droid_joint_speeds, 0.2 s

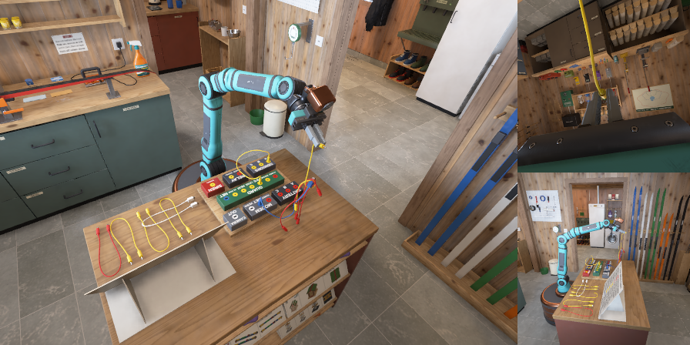R joints -27 3 73 -26 39 27, 798 305 470, 92 16 -36, -17 99 0, 12. Base. Camera 1442 -65 979, -71 20 -67, 23 97 4

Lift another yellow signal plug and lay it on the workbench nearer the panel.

[0.00, 0.30, -1.05, 0.29, 0.69, -0.41, 1.00, 0.000, 0.000, 0.00]
